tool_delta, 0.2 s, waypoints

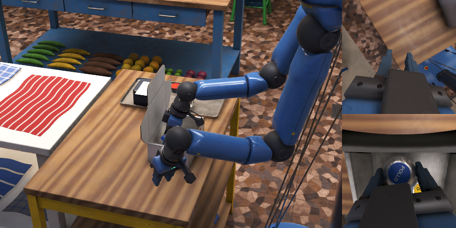R -28 1130 1633, -34 94 4, 12 0 99, 73. L -40 1046 1296, -23 91 36, 84 0 54, 32. Base. Camera 1184, -1 53 85, 100 1 0

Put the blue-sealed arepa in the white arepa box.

R492500521500500500498 L500500500 B500500500
